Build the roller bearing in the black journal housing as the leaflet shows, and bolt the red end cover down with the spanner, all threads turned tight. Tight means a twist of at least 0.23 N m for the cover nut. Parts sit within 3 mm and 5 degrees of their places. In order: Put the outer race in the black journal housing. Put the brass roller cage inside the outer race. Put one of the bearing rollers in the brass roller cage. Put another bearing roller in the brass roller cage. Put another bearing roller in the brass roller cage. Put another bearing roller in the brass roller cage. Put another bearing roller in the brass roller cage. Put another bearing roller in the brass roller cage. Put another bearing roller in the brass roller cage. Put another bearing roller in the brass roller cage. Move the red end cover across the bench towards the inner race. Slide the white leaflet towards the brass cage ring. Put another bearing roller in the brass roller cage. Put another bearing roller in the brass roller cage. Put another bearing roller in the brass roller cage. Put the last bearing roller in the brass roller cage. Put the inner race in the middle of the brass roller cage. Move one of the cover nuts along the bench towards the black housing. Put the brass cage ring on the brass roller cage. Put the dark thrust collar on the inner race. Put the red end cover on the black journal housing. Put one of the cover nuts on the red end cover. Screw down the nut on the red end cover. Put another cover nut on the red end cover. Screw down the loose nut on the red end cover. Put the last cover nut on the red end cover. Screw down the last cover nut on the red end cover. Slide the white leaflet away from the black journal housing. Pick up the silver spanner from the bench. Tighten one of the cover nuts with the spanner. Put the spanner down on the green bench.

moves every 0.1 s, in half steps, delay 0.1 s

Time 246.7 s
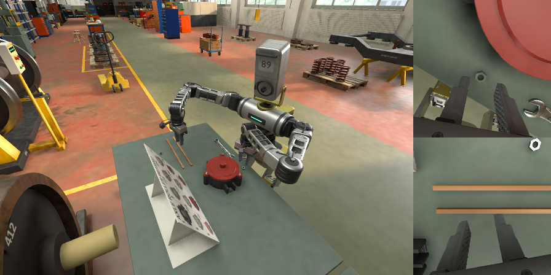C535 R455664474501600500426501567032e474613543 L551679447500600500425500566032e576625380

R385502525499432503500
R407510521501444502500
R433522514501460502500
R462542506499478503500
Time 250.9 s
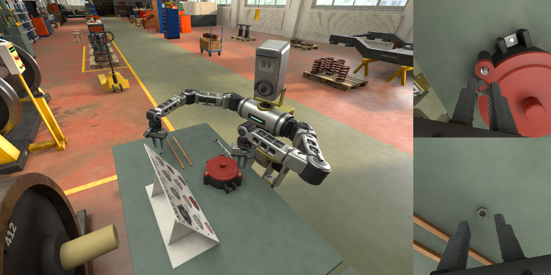C535 R429678480500600500402500521032e472621538 L542663420500600500401500511016e595619372

L497500499500498500500
hold
L500500500
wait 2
L500504500
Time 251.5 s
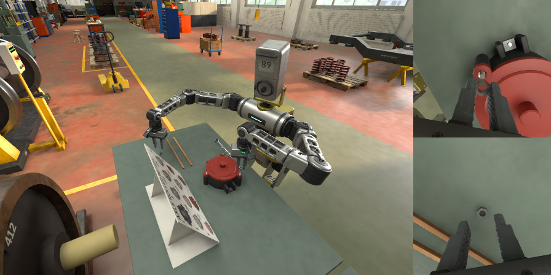C535 R429678480500600500402500521032e472621538 L542663420500600500401500510016e595619372

L500508500
L501514502
L501518502
L501522502
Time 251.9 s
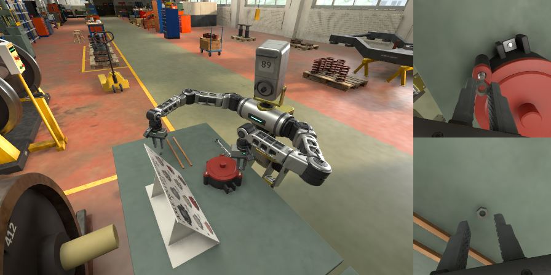C535 R429678480500600500402500521032e472621538 L542666420500600500401500510016e595620372

L500524500
L500524500
L500520500
L500514500
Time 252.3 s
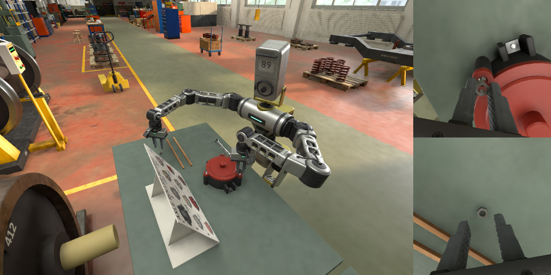C535 R429678480500600500402500521032e472621538 L542671420500600500401500510016e595623372

L500510500
hold
hold
R501506502 L500502500500534500500
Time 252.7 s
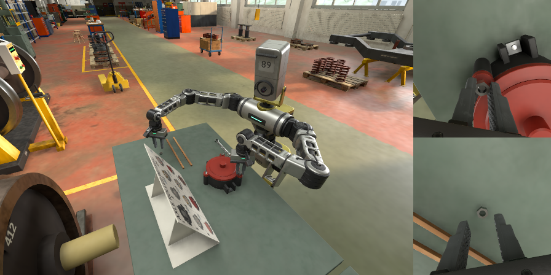C535 R429678480500600500402500521032e472620538 L542672420500600500401500510016e595623372

R502514504 L500502500500570500500
R504530507 L500502500500594500500
R502542508 L500502500500610500500e500502500
R501548506499500498500 L500502500500618500500
